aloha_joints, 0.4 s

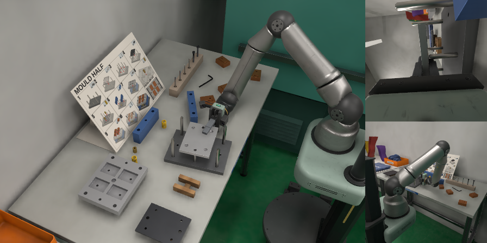R joints 24 53 27 118 82 69 -76, 487 220 939, 6 100 -1, 0 -1 -100, 12. Torso joints 508. Base. Camera 158 1128 1991, 30 -63 -72, -91 -42 0
[0.414, 0.924, 0.476, 2.055, 1.432, 1.212, -1.321, 0.11, 0.508, 0.000, 0.000, 0.000]

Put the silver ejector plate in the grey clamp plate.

[0.414, 0.961, 0.474, 2.039, 1.421, 1.232, -1.334, 0.00, 0.509, 0.000, 0.000, 0.000]
